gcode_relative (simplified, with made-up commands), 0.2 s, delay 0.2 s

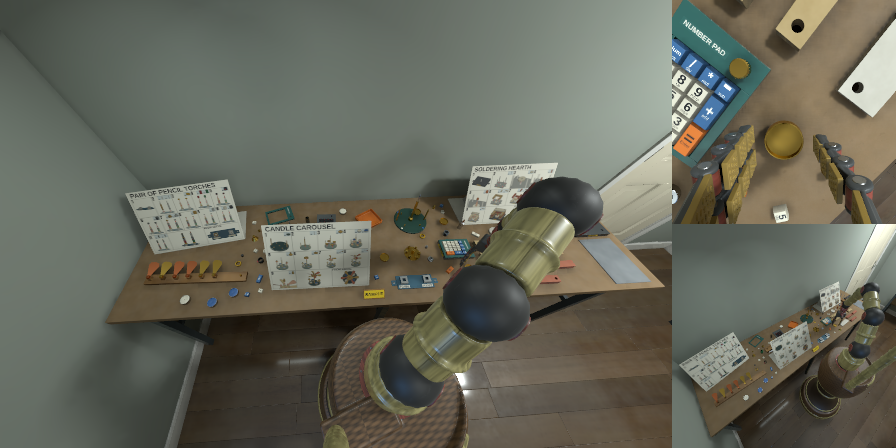R 252 -566 48, 0 1 -100, -92 -39 0, 59. Base. Camera 44 155 938, 57 -22 -79, -36 -93 0

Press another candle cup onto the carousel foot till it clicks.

G91 G1 X0.2 Y0.6 Z-8.9 A-0.4 B0.2 C0.0 S59.5
